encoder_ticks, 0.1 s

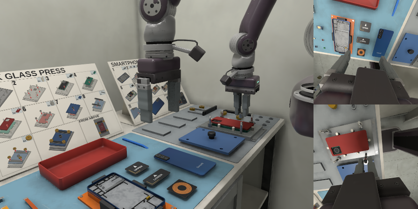R joints -34 6 48 103 -14 28 136, 316 -48 96, 1 -13 -99, -100 -2 -1, 15. L joints 21 17 10 119 0 32 -20, 369 308 174, 1 0 -100, 2 -100 0, 88. Torso joints 802. Base. Camera 38 686 322, 65 -72 -25, -75 -66 -4
1664,2119,2594,3215,1885,2363,3594,15,2289,2246,2165,3407,2053,2416,1816,88,802,0,0,2048

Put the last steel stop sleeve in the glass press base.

1668,2129,2607,3212,1874,2343,3602,9,2289,2246,2165,3407,2053,2416,1816,88,802,0,0,2048
